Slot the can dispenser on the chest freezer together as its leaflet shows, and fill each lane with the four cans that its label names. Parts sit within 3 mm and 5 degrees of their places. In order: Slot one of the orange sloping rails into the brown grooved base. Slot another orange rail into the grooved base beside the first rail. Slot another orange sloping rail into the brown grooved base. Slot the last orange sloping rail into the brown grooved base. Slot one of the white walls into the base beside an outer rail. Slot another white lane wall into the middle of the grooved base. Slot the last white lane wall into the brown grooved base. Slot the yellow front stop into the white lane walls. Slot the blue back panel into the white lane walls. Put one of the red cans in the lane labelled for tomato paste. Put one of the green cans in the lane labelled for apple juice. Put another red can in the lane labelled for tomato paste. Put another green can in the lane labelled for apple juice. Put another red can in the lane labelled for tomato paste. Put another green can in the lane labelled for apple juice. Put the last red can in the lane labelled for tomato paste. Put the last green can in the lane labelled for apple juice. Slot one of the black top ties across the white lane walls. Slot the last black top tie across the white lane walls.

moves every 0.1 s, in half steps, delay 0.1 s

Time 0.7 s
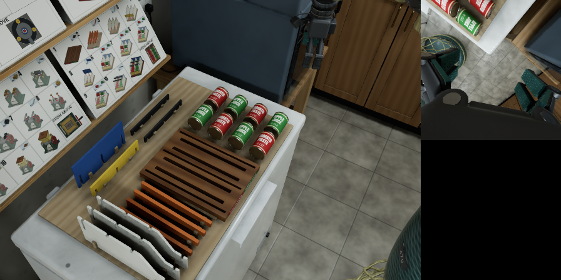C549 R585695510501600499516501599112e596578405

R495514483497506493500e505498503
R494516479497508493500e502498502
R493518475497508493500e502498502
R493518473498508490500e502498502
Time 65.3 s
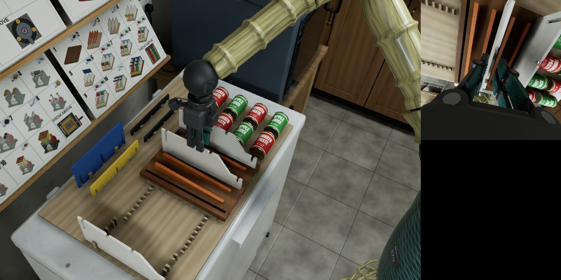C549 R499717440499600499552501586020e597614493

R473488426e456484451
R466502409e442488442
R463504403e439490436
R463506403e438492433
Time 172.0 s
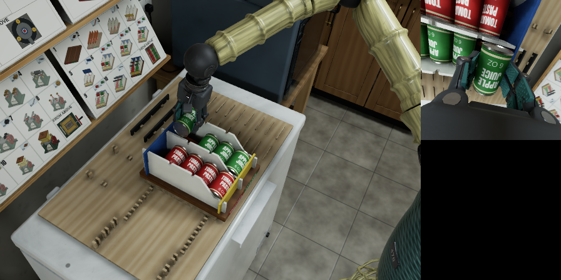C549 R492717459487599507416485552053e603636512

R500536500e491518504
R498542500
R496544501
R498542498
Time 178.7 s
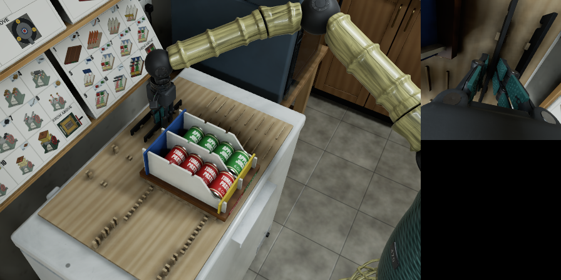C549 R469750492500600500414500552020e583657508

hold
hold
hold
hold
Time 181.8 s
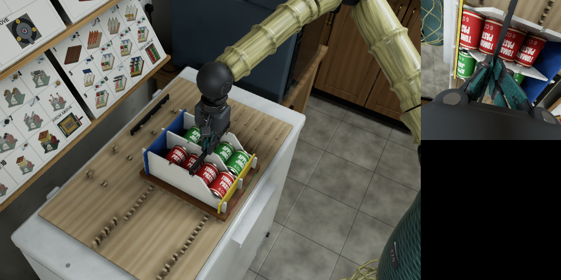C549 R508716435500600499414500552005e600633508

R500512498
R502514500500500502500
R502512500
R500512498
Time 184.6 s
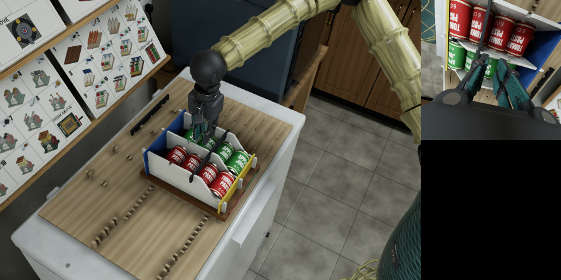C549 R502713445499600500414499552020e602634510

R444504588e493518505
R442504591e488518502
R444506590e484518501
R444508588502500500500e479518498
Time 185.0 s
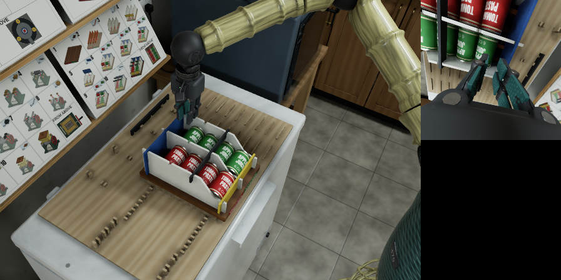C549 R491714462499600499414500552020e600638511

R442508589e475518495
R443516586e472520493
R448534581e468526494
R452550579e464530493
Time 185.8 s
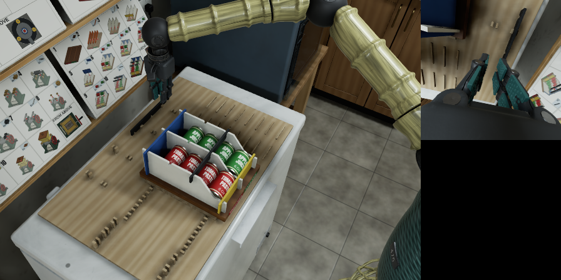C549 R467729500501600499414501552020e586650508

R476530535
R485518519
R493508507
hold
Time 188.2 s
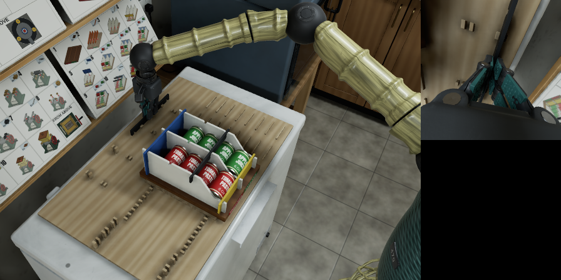C549 R457750499500600500415500552005e573661502

R504438491
R511434482e519470504
R525430461e531464510
R539432439e537460513
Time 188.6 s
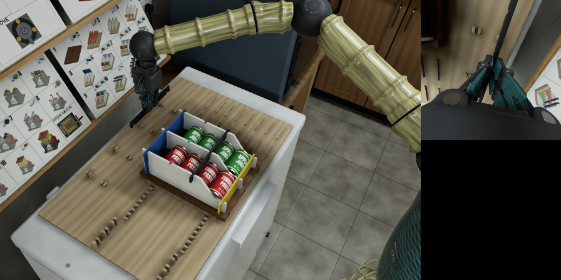C549 R459737497500600500414499552005e576655502

R547434428500500500500
R548434423
R548436423
R550440423
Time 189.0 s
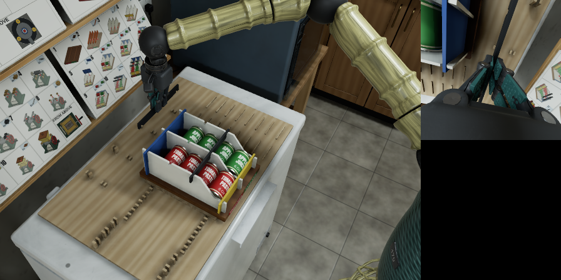C549 R469722481499600501414498552005e584645505

R553452418e532470506
R556468412498500500500
R558486409
R558496409
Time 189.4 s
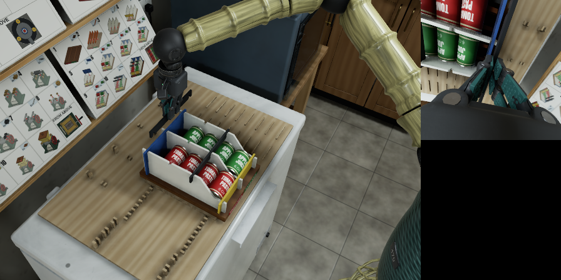C549 R480714463498600500414498552005e591638506

R553502416e510488498
R544506430e504494499
R528514456
R515518475
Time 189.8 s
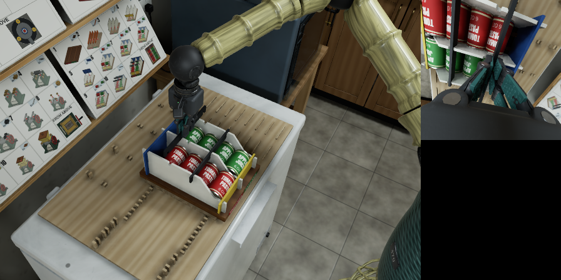C549 R490714448498600500414498552005e594634506

R506514489
hold
hold
hold
R502504498
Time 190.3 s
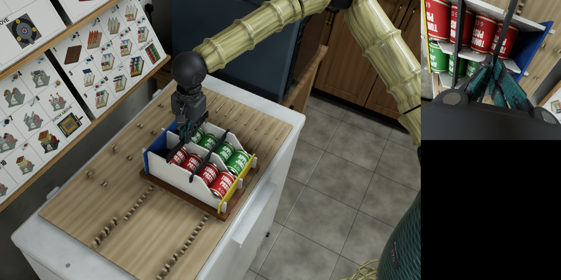C549 R492717445499600500414499552005e594634505

R502508498
R502512498
R500512498
R500512498
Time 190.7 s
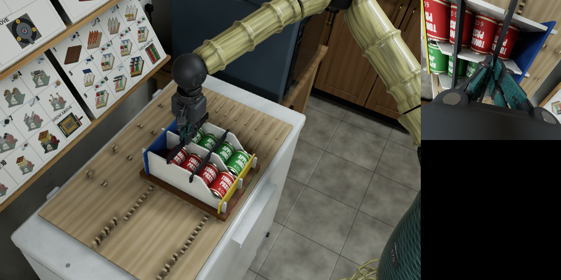C549 R492718445499600500414499552005e594635505

R500512500
R502514500
R502514498
R500514498
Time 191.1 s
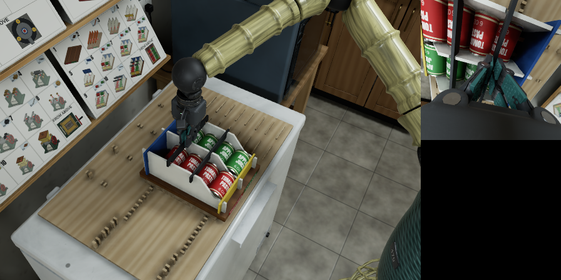C549 R492721445499600500414499552005e593635505

R500514498
R500512498
R500510500e499510504
hold
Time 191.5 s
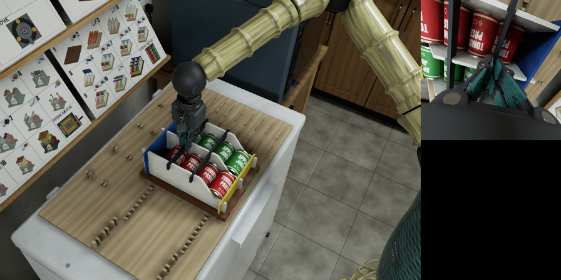C549 R492724445499600500414499552005e592636505

hold
R502502498498500500500
hold
R500500500500500500500
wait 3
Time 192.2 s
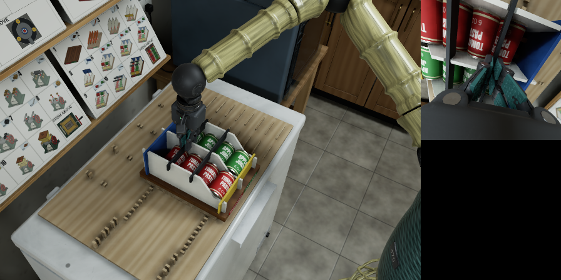C549 R492725445499600500414499552005e592637506

R500498498500500500514
hold
hold
hold
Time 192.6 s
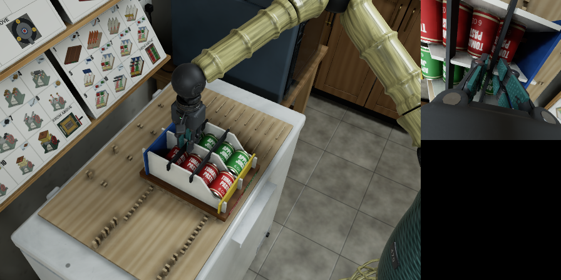C549 R492725445499600500414499552020e592637505

R502500500
hold
hold
hold
R500482498
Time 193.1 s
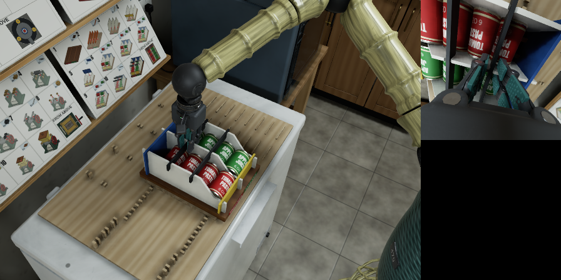C549 R492725445499600500414499552020e592637506

R500464498498500500500
R502450498
R506444499500502500540e514484499
R514436497502502500540e518482501
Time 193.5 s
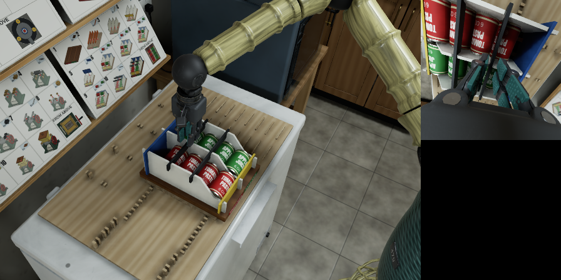C549 R492717445499600499414499552021e594635506

R522428496502500500540e525478503
R531422494500498498540
R536422495500500498540
R532434498502500498532
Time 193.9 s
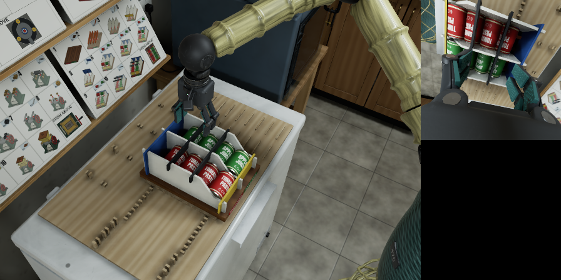C549 R498701444499600499414499552092e599630506

R526448497
R518464497e515494501
R512476498
R506490499
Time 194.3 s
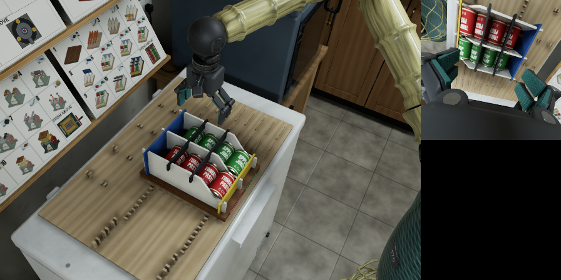C549 R503691444499600500414500552112e605626507

hold
hold
hold
hold
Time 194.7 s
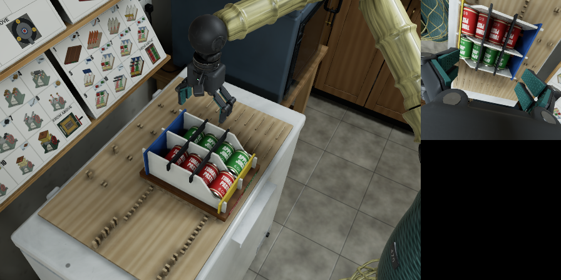C549 R503690444500600500414500552112e605626507

hold
hold
hold
hold
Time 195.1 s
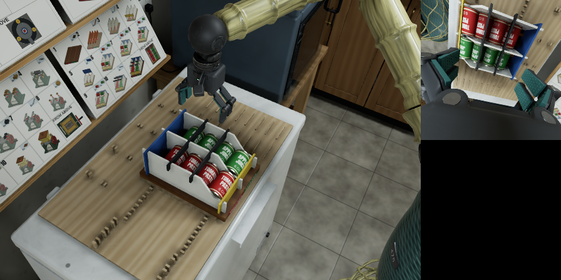C549 R503690444500600500414500552112e605626507

hold
hold
hold
hold
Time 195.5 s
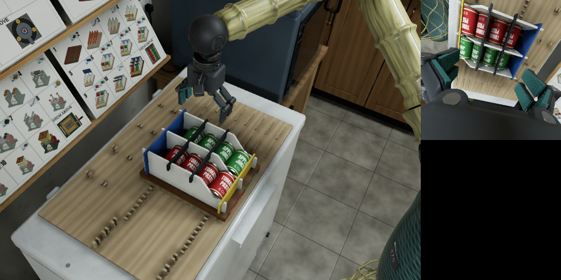C549 R503690444500600500414500552112e605626507

done
